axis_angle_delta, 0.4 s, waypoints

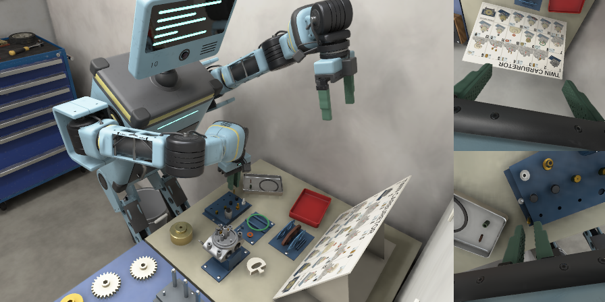R 318 113 50, 2 -1 -100, -17 -99 1, 16. L 622 125 473, 32 0 -95, 0 100 0, 110. Base. Camera 894 -598 833, -54 62 -57, 74 67 3

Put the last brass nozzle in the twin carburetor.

right position: -0.1 -0.1 -1.2; rotation: 0.53 0.45 -0.72 0.7
left position: 0.0 0.0 0.0
base: 0.0 0.0 0.0
